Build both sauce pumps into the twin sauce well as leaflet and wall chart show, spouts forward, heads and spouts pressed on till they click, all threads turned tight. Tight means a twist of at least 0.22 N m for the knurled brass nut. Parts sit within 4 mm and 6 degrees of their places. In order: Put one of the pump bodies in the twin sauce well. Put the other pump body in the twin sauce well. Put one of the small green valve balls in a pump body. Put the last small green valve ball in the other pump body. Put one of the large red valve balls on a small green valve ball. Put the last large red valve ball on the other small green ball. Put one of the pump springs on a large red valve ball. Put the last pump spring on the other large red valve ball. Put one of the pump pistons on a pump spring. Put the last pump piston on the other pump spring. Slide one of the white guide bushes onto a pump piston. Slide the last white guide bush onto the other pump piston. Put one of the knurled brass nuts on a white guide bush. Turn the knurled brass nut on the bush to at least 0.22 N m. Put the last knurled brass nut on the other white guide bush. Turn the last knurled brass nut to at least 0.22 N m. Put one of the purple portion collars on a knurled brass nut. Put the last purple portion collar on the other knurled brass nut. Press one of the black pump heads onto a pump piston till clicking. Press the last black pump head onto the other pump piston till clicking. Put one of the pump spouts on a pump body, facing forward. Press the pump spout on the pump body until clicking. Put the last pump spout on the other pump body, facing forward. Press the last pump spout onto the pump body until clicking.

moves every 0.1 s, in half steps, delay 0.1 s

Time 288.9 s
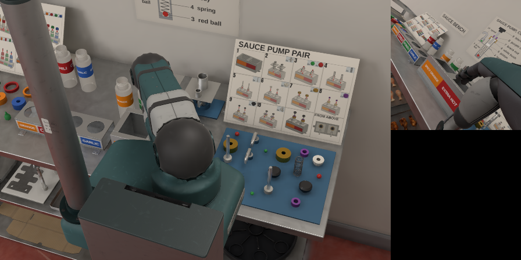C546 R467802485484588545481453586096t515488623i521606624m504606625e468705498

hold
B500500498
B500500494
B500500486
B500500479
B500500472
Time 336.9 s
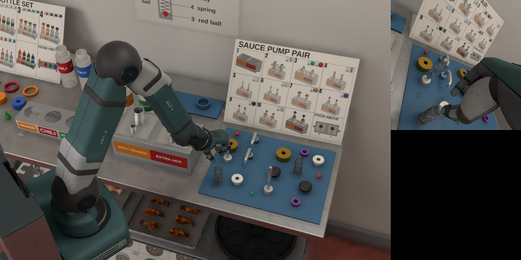C546 R511808519505600504580493559011t515529624i515565625m506544575e455679473

R591552451497520501500
R581554457497518501500
R568554463500514500500
R547550475500510500500
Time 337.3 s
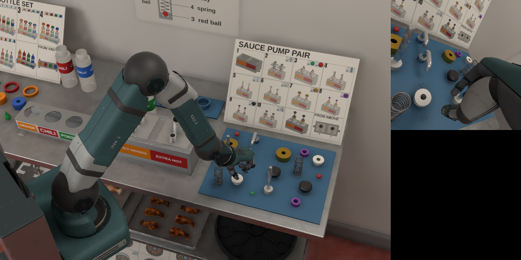C546 R528818510504600503588495548011t515529624i515565625m506544575e469688473

R528540484
R512524491
hold
R502500497
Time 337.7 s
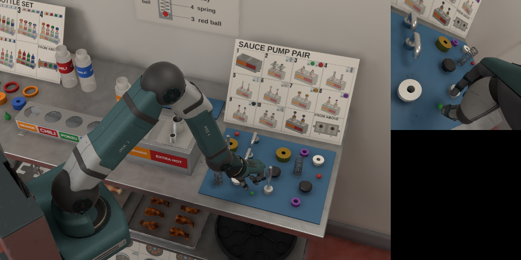C546 R534827506504600502590496543011t515529624i515565625m506544575e477694474

hold
hold
R500500500500500500500
R502500501
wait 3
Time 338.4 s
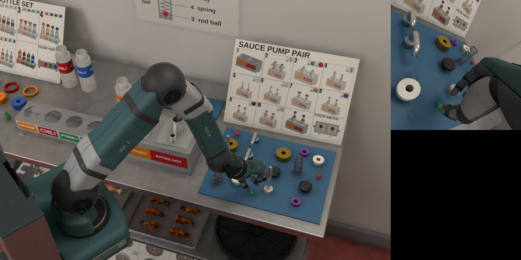C546 R535827506504600502590495543011t515529624i515565625m506544575e477695474

R502520501
R505540503
R505544503
R502534501t500506500i500495500
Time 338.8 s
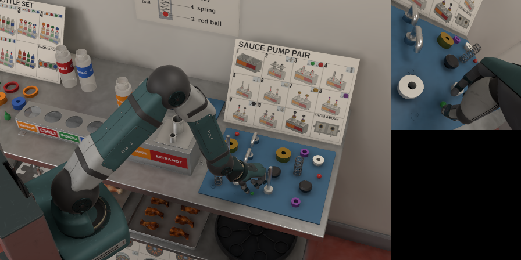C546 R536832507504600502590495543011t515529624i515565625m506544575e480698475

R500520500
R498516499i500495500
Rt500505500i501494500
Rt500505500i501494500
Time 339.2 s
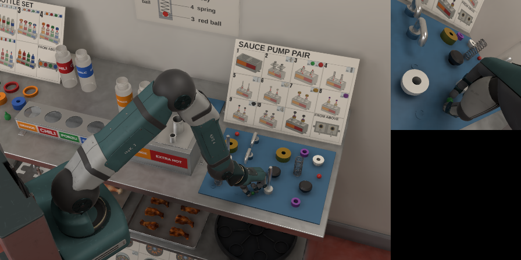C546 R536836507504600502590495543003t515534624i516560626m506544575e482702477

Ri501496500
Rt500503499i500496499m500499499
Rt501507497i501493497m500500497
hold
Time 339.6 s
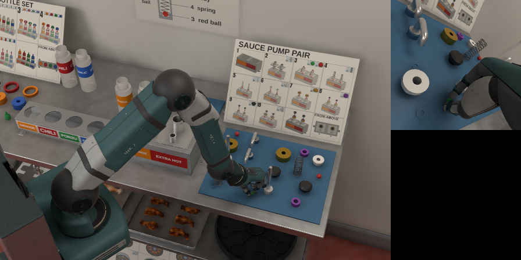C546 R535836507504600502590495543001t515535625i516558626m506544574e482701477

Rt501509498i502492498m500500497
Ri501492498m500500497
Rm500500497
hold
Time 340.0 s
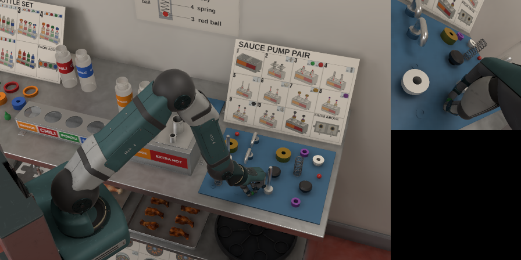C546 R535836507504600502590495543000t515535625i516557626m506544570e482702477

Rm500500497
R501506498
R501504498
R500492500t501508498i501494498m500500497
R497478501t500507498m500500498
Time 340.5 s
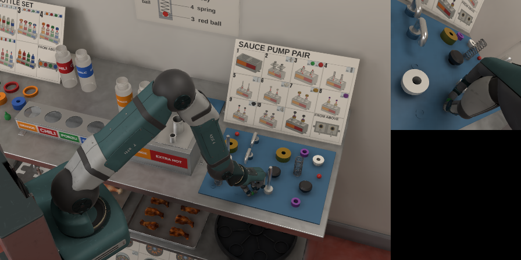C546 R536836507504600502590495543000t515535625i516557626m506544567e482702477

R487454506501498498500m500500499
R470438515501494498500m500500501
R452428527501488498500i501494498
R434426538501484498500t501506498
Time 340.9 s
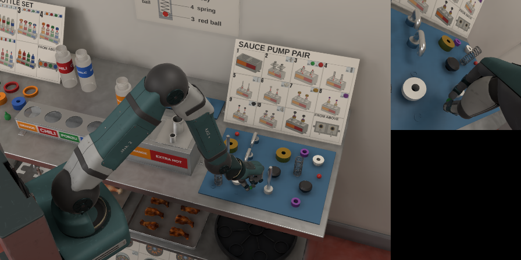C546 R533828508505600503589494545000t515536625i516557626m506544566e477695475

R421428544502482497500m500500501
R416434548502480497500
R412440551504480498500i501495498
R411444552504478498500i501495499m500500501
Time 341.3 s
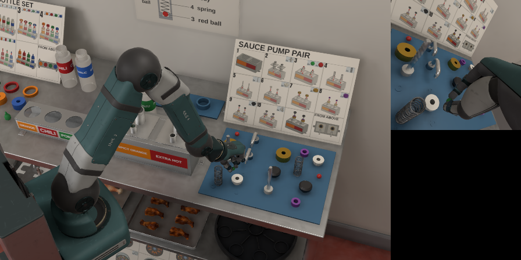C546 R518813516507600504583491556000t515535625i516557626m506544567e462683474

R409446553504476498500
R406450554503474499500
R405454555503474499500
R404458557503474499500
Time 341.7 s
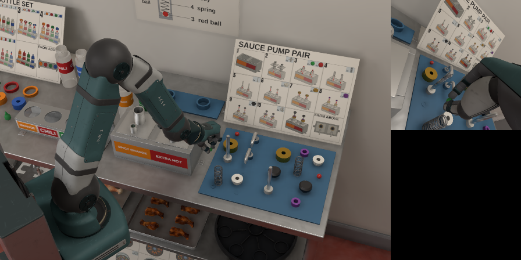C546 R501802526509599508572488568000t515536625i516558626m506544568e447675472

R400466560504472498500
R399476557503472499500
R415492550503476499500
R437510537502482501500
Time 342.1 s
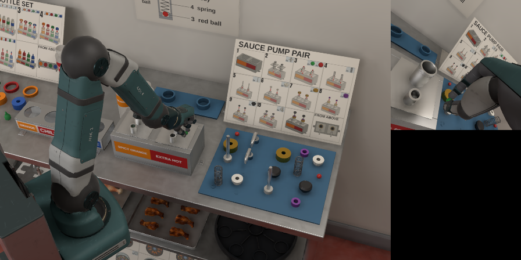C546 R482795537509599511558486580000t515536625i516558626m506544568e437671469

R464530523502490501500
R481538512
R493536505
R496528502
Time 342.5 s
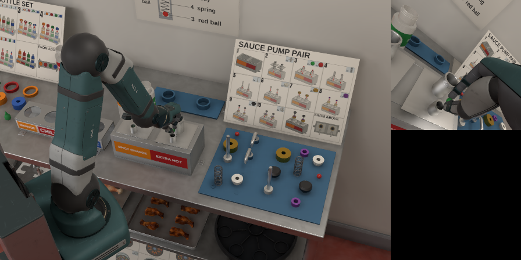C546 R474799542508599513551485585000t515536625i516558626m506544568e437673474

R497516501
hold
hold
R500502500
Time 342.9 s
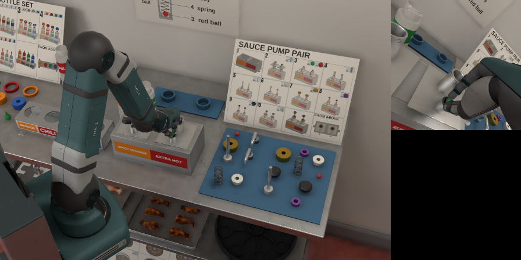C546 R473803543508599513551485585000t515536625i516557626m506544568e439675478

Rt501504499i500496499
Rt500501500i500499500
Rt500499500i500501500
Rt500496500i500503500
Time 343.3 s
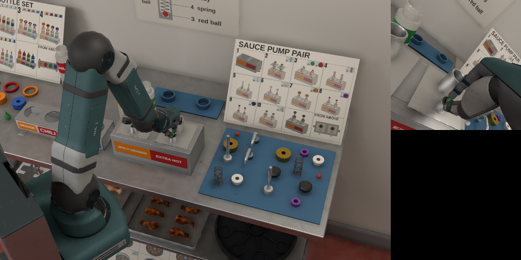C546 R473803543508599513551485585001t515536625i516559627m506544568e439675478

Rt500494500i500505499
Rt500492500i499506499m500500502
Rt500492500i499504499m500499504
Ri499501500m500499505
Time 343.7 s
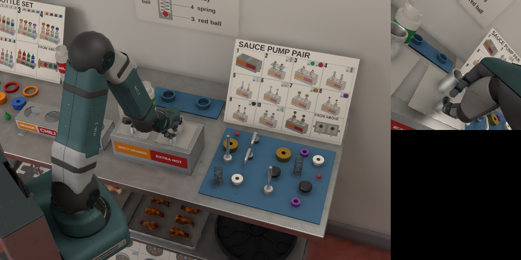C546 R473803543508599513551485585009t515530624i516563626m506544569e439675478

Rt500501500i500499500
Rt500503500m500500502
Rm500500502
hold
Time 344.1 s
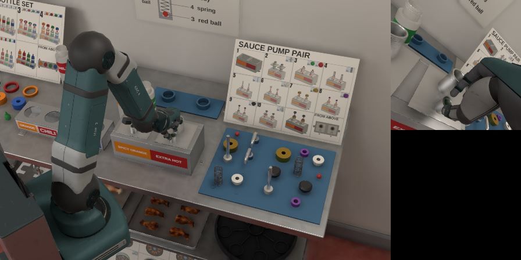C546 R473803543508599513551485585009t515529624i515563626m507543573e439675478

hold
R500476500
R502454501t500495500i500505500
R510444506500502500500
R523454511497504501500
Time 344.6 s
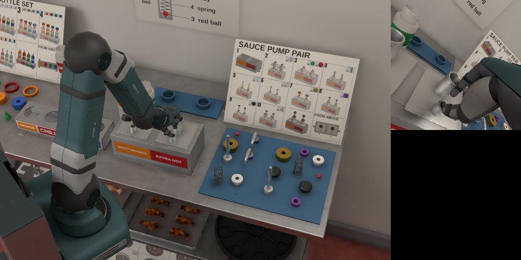C546 R474800543508599513551485585008t515530624i515563626m507543574e437673474

R547472527496506502500
R566490538496508502500
R584512547496510502500
R593530550496512502500
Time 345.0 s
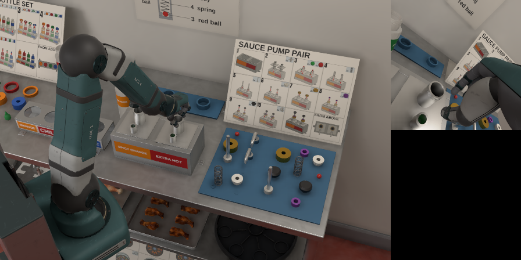C546 R482792548507599511554487583015t515526624i516568626m507543574e437673472

R597542552495510504500
R595550551494510503500
R593554550494508503500
R590560548495508504500
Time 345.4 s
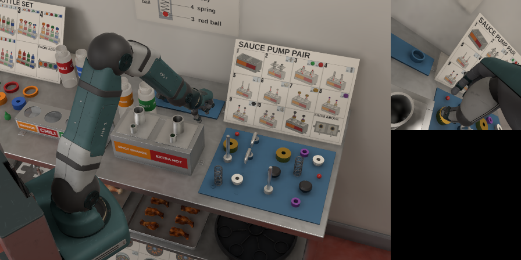C546 R501800558504600506561493579015t515525624i515568626m507543574e450682485

R588566544496508502500
R584570542496506502500
R574572539496506502500
R560572533
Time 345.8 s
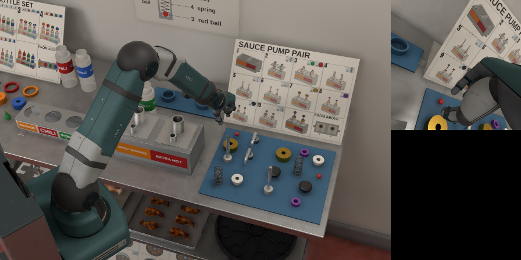C546 R518813567501600502565498576015t515525624i515568626m507543574e462697496

R539560521500502500500
R523546511500502500500
R510526503
R503512499
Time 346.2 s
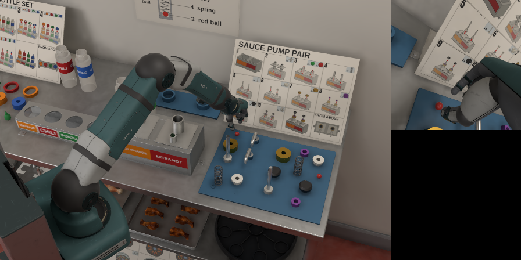C546 R527825572500600500567500575015t515525624i515568626m507543574e470710502

hold
hold
R502520501
R502538501
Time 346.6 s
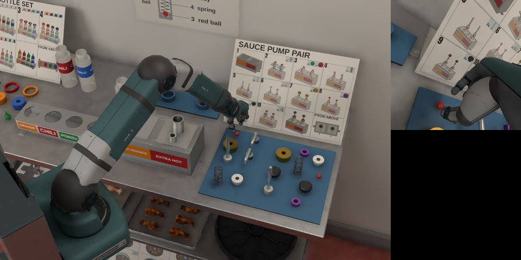C546 R527827572500600500567500574015t515525624i515568626m507543574e470711502

R500544500
R500532500t501505500i500494500
R500522500
R500514500t500505500i500494500
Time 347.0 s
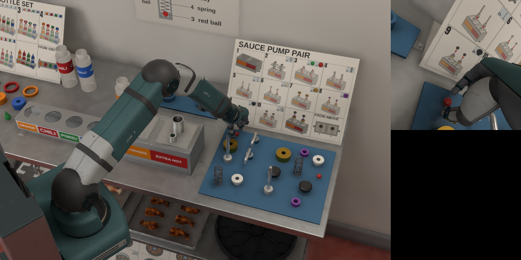C546 R528834572500600500567500574014t515526624i516567626m507543574e472716504

R500508500t500504500i500494500
Rt500503500i501494500
Rt500504500i501493500
R499504497t499500500i501497499
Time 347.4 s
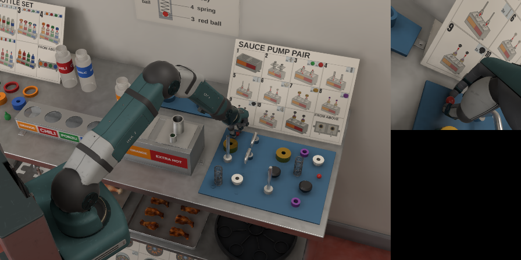C546 R528836572500600500567500574005t515531624i515561626m507543574e472717505

Rt500504499i501494498m500500499
Rt501508497i501491496m500500497
hold
Rt501509498i501491498m500500497
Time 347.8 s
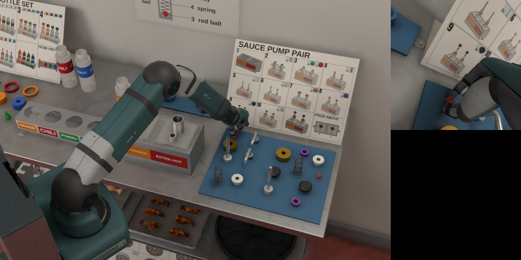C546 R528836572500600500567499574004t515532624i516558626m507543573e472717505

Ri501492498m500500497
Rm500500497
Rm500500497
hold
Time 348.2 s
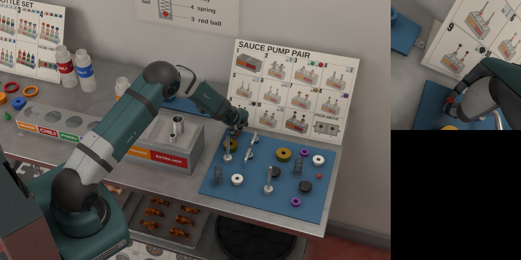C546 R528836572500600500567499574004t515532624i516558626m507543570e472717505

R500500500t501508498m500500497
R500492500t501507498i501494498m500500497
R498478499t501506498
R490456497500498500500i501495498m500501498
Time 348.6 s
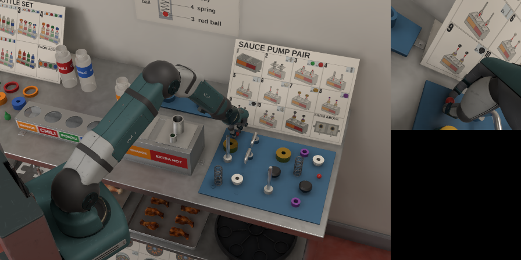C546 R528835572500600500567500574004t515532625i516558626m507544566e472717504

R479438497t501505499m500501500
R458428496500494500500i501495499
R438426496500492500500m500500502
R420430495499490502500i500495499
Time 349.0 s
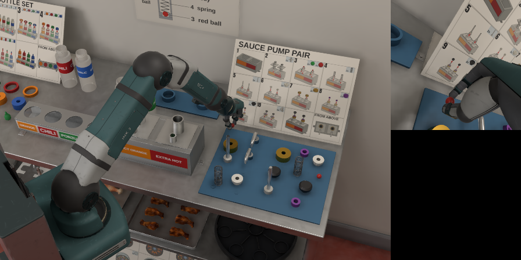C546 R522822571501600500565499576005t515531624i516559626m507545565e468707502

R413434493499488502500
R409440493499486502500
R406444494499486502500m500500501
R402448493499486502500
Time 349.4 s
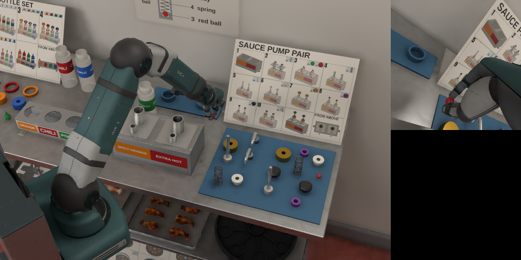C546 R507810570501600500559499581005t515531625i516558626m507544567e457693496

R399450494499484502500
R398454496499482502500
R398458496500482500500
R395462494499482502500
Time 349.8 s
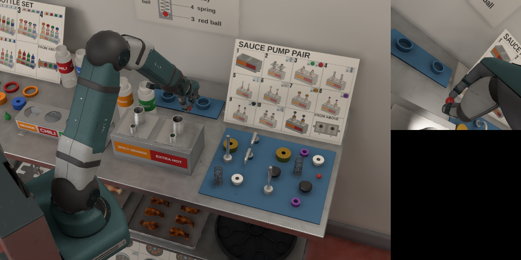C546 R485799569501600500549499587005t515531625i516558626m507544568e446683490

R393464493499480502500
R390470494499480502500
R390476494499478502500
R394486496499480502500
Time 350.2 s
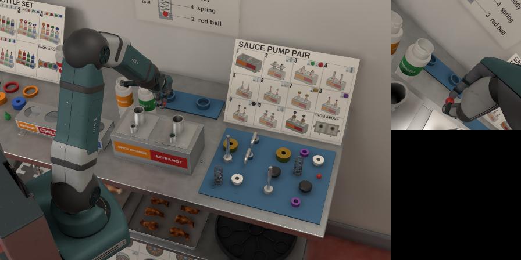C546 R464792567501600500536499593005t515531625i516558626m507544568e436676483

R403494496499480502500
R425510498499484502500
R452522499500490500500
R475528499
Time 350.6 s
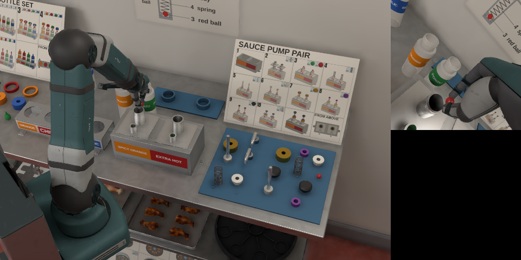C546 R447792567501600500524500597005t515531625i516558626m507544568e429674480

R488524500
R496514500
R497504501500500500500
hold
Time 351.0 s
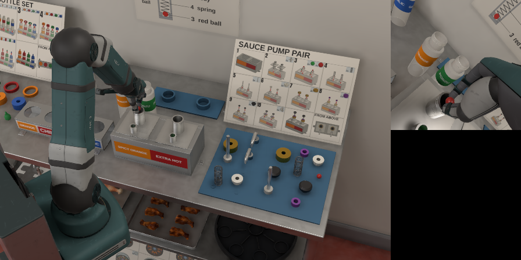C546 R445796566500600500523500597005t515531625i516558626m507544568e429675483

hold
Rt501504499i501497499
Rt500501500i500499500
Rt500499500i500501500
Rt500497500i500503500
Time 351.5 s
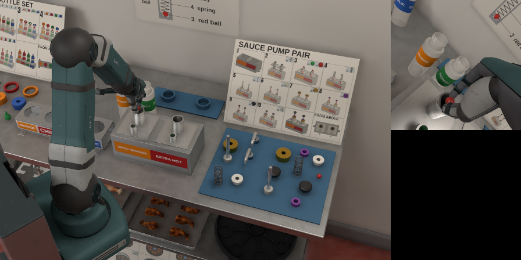C546 R445796567500600500523500597006t516531625i516559626m507544568e429675483

Rt500495500i499505500
Rt500493499i499510499m500500502
Rt500497500i499510499m500499504
Rt500501500i499510499
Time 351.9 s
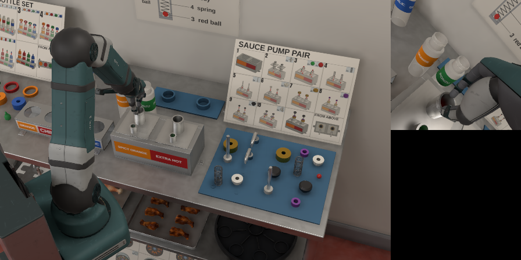C546 R445796567500600500523500597014t515526624i515564625m507544569e429675483

Rt500502500i500501500m499499504
Ri500498501m499500502
Ri500496501m500500502
hold
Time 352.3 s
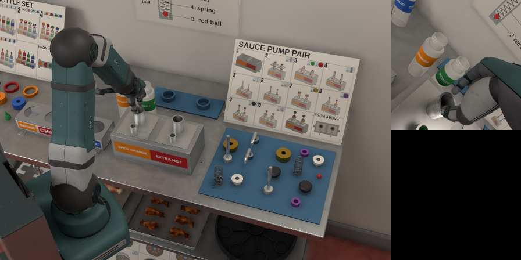C546 R445796567500600500523500597014t515527624i515569626m506543573e429675483

hold
R505486499500502500500t500498500i500501499
R516472496500504500500
R544466489500510500500i500502500
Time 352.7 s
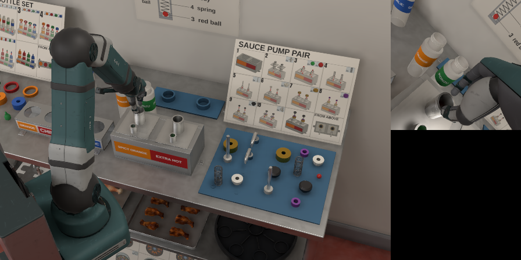C546 R446794567500600500524500597014t515526624i515567625m507543574e429675482

R570470479500518500500
R593478471500522500500
R607484468500526500500
R614490467500526500500
